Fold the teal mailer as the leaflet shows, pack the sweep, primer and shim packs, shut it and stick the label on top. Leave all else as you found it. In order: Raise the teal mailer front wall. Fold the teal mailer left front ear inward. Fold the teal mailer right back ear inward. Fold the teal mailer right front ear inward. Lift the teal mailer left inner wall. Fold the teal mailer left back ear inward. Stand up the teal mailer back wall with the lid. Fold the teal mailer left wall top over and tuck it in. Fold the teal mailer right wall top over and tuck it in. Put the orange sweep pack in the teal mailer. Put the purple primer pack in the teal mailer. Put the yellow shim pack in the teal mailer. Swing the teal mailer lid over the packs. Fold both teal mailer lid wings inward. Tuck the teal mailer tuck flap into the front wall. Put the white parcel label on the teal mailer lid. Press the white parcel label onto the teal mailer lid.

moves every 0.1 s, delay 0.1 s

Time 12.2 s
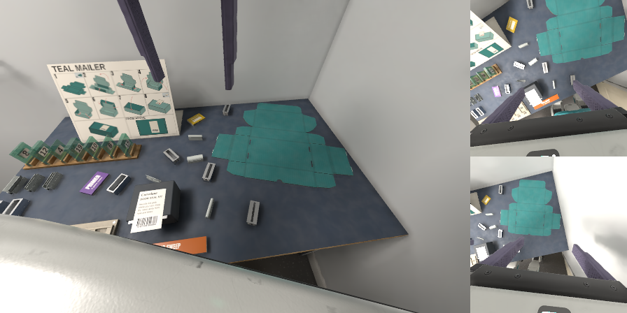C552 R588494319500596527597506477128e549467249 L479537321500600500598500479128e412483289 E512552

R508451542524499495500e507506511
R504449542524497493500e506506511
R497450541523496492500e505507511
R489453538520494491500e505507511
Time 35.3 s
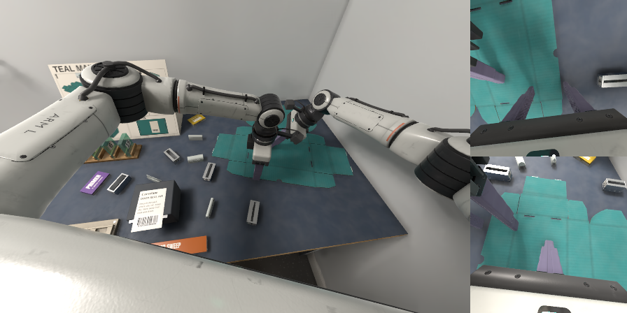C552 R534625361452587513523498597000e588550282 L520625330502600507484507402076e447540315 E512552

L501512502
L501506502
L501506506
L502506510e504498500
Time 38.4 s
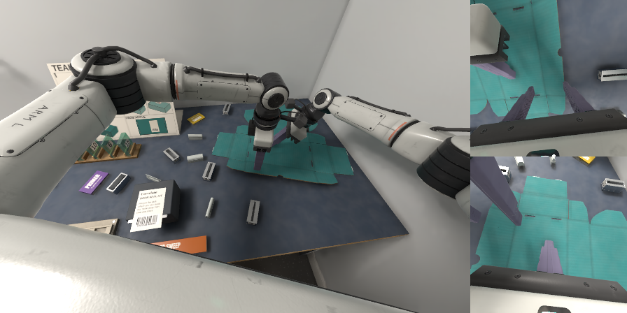C552 R534624361452587514523498597000e588550282 L519615333501600507483507402076e446534315 E512552

L500524500e501511499
Re495507500 L502514509e503507499
L503502515
L503493514
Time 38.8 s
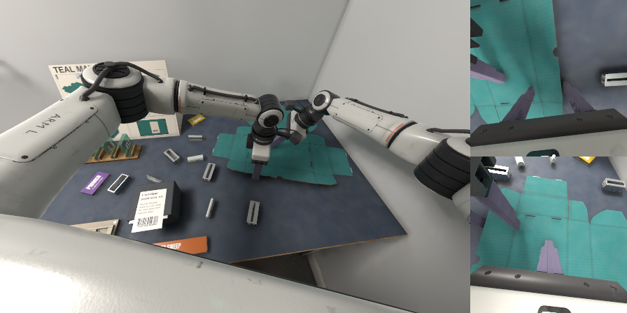C552 R534624361452587514523497597000e588550282 L519623333501600507483507402077e448538315 E512552

L503486516
L504486518
L504488520
L504490523
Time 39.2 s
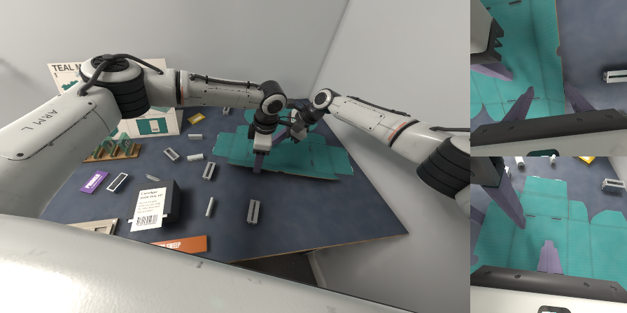C552 R534624361452587514523497597000e588550282 L520617337501600505482505402078e449535315 E512552

L505492525
L505498528
L505504531
L505509533
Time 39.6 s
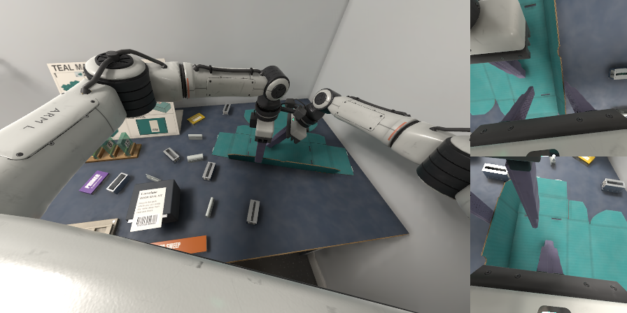C552 R534624361452587514523497597000e588550282 L522614345501600506483506402077e452535314 E512552

L506513533
L505516529
L504518522
L503514515
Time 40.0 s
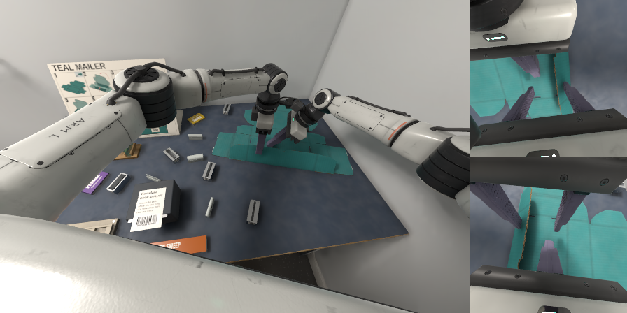C552 R534624361452587514523497597000e588550282 L524618357501600505483505402078e464541311 E512552

L502512513
L502512512
L501509511
L501495506e486490504
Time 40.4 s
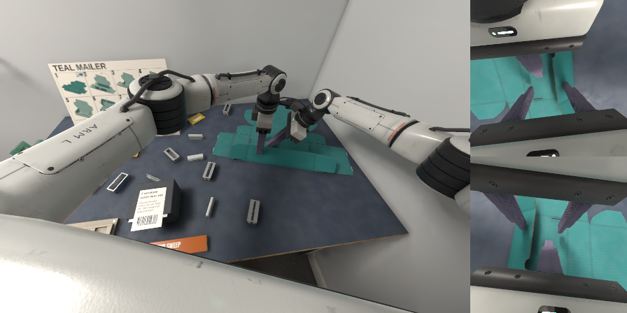C552 R534624361452587514523497597000e588550283 L524619358501600503482503402078e466541311 E512552

L500479500e479480507
L498466494e477475508
L498462489e480475505
L499476493
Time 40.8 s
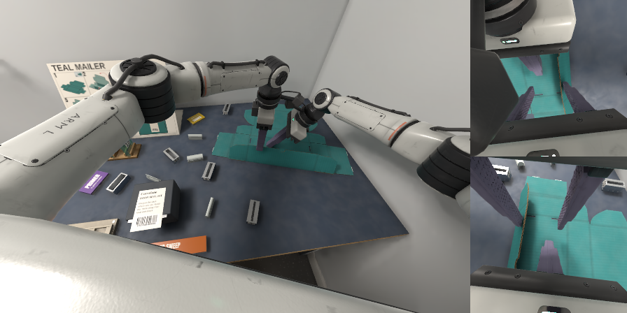C552 R534625361452587513523498597000e588550282 L523609355501600507483507402076e457532313 E512552

L500494498
hold
L500501501
hold
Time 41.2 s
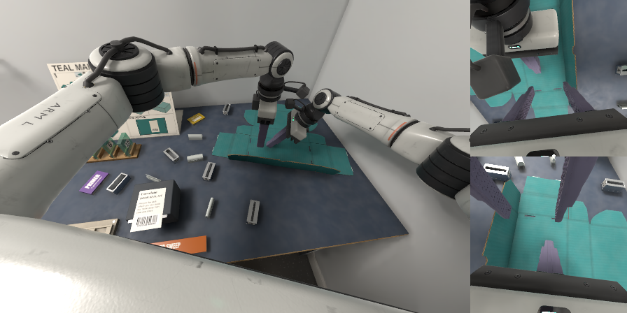C552 R534625361452587513523498597000e588550282 L523604353501600507483508402076e456531313 E512552

hold
L499502490503500499468
L497503477507500498500
L494504471509500498500
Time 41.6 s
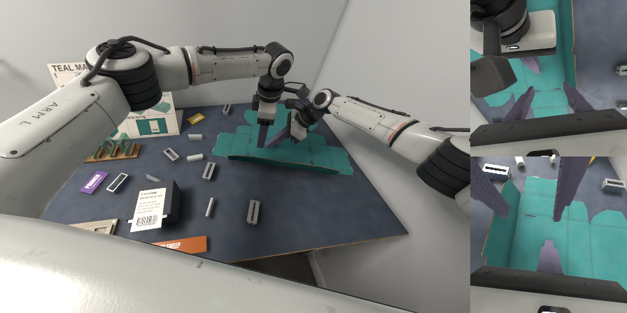C552 R534625361452587513523498597000e588550282 L522604349502599511483511402076e450529314 E512552

L494504469509500499500
L495503471508501499500e486488500
L496505476506501499496
L498512489
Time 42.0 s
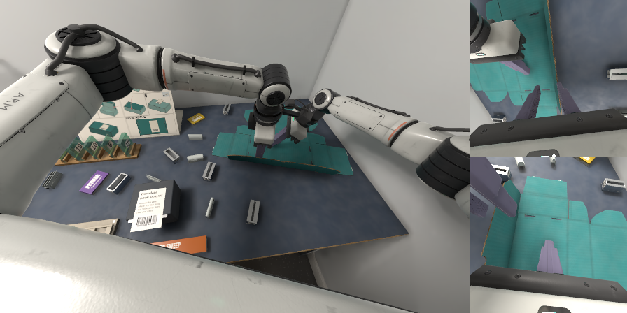C552 R534624361452587514523498597000e588550282 L520605336505596526483527405040e443525315 E512552

L501519501500500500500
L502522506
L502522507499500500486
R502517493 L502521507
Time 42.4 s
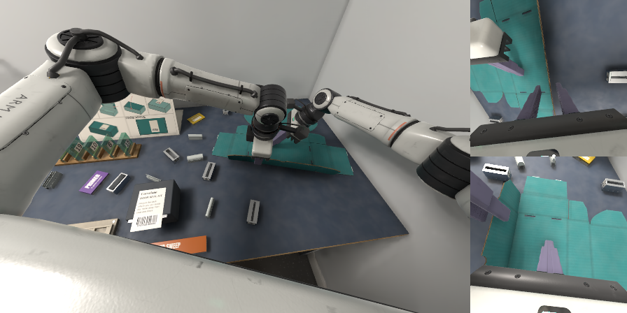C552 R534624361452587513523498597000e588550282 L520613335506596527483528405030e444530315 E512552

R501511495 L501518506500500500474
R501505497 L501511504
R500499499 L500503502
R500494500
